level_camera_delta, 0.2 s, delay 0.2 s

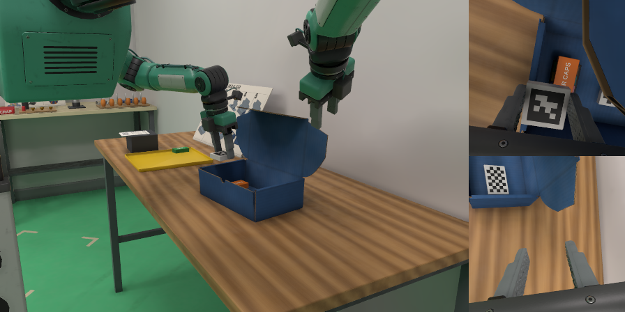R 187 122 824, 12 79 60, 70 -49 51, 44. L -29 271 1114, 16 98 13, 60 1 -80, 49. Base. Camera 392, 0 25 97, 100 0 0

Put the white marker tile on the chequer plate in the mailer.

R500500500 L562497424500501500490 B500500500
